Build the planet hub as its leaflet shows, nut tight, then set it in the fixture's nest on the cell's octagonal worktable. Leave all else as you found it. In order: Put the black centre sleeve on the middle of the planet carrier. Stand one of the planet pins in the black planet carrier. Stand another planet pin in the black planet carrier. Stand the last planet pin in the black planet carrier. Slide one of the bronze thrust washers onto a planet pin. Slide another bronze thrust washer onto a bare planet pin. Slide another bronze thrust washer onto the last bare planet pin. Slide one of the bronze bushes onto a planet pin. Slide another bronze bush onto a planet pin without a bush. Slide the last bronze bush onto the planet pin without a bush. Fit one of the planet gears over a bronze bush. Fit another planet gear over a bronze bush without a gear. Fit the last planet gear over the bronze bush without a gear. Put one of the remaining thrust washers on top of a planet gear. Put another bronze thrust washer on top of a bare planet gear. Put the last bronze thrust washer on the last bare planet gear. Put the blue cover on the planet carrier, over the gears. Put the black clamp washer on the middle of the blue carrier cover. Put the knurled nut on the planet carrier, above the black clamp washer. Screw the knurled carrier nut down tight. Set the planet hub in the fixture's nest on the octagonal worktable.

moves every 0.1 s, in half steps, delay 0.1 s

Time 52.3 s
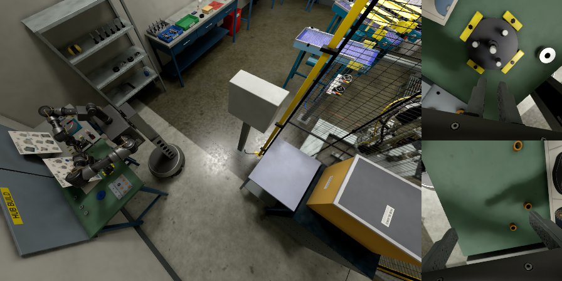C564 R152820388500600500436500423110e128721435 L213827338500600500526500597018e245732296

L595524436500544498500
L594526438500542500500
L587528444500540500500
L572528454500534500500
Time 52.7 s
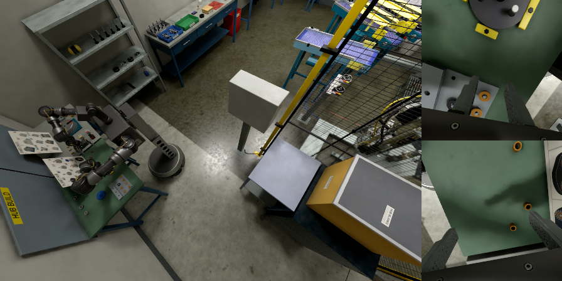C564 R152820387500600500436500423110e128721435 L231831326499600500553500585040e260733284

L552528466500524498500
L532528479
L517522490
hold
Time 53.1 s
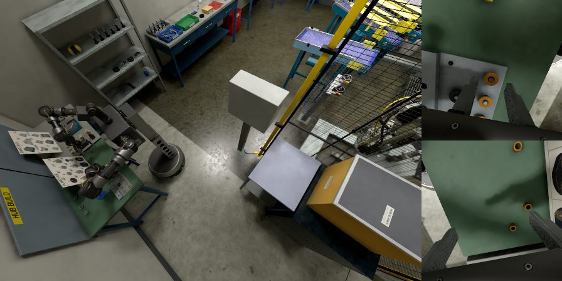C564 R152820387500600500436500423110e128721435 L240837320500600501564499577040e271738277

hold
hold
L500514500
L500528500
L500532500e494524500
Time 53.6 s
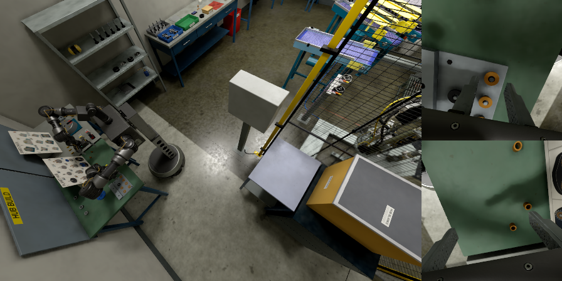C564 R152820388500600500436500423110e128721435 L240838320500600500564500577040e271740277

L500524498e496516501
Le498508501
L502504500
hold
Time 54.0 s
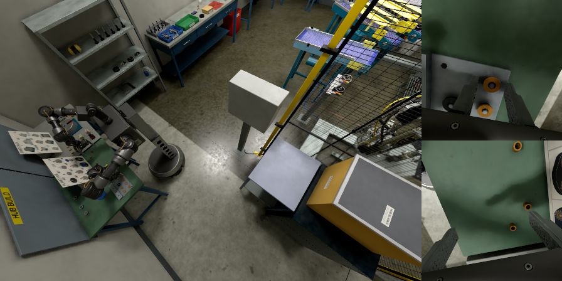C564 R152820387500600500436500423110e128721435 L241843320501600500564499577040e271743277

L500500500500500502473
hold
hold
hold
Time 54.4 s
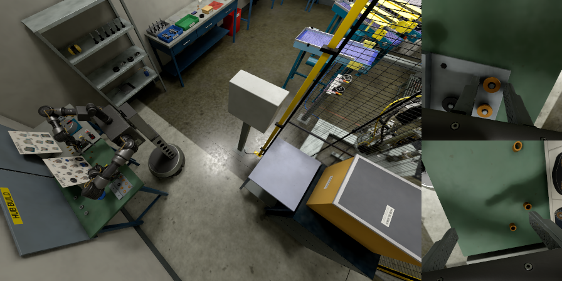C564 R152820387500600500436500423110e128721435 L241843320500600500564500577031e271744276

hold
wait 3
L498478501
L488456505
L462442519
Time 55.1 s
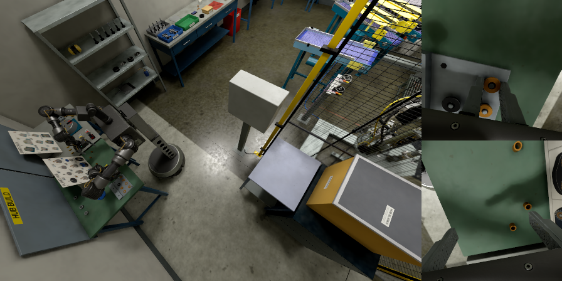C564 R152820387500600500436500423110e128721435 L241842320500600500564500577024e271743277

L435446537
L411458549e420460554
L399470555
L397478554
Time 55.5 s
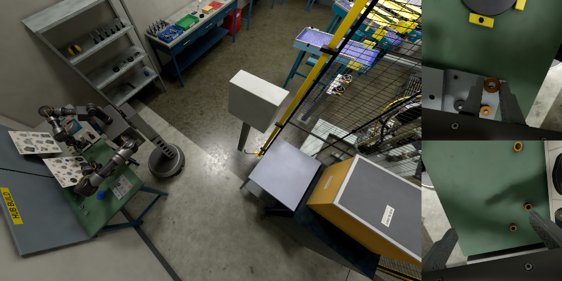C564 R152820387500600500436500423110e128721435 L230832326500600500564500577024e262734283

L399482555
L399482555
L400482553
L409484549e438488571
